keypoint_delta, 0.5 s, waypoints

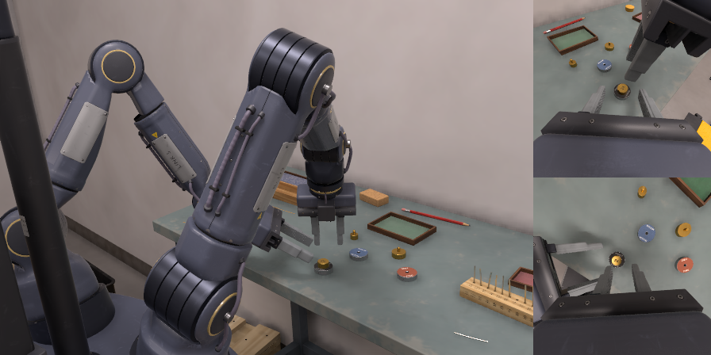R 84 545 1040, 3 98 22, 99 0 -11, 35. L 39 574 1058, 83 56 -6, -7 0 -100, 60. Camera 628, -3 36 93, 100 8 0

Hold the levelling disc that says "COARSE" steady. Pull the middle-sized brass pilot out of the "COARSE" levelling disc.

R496505501498501497498501498 L504503499499500500499500500
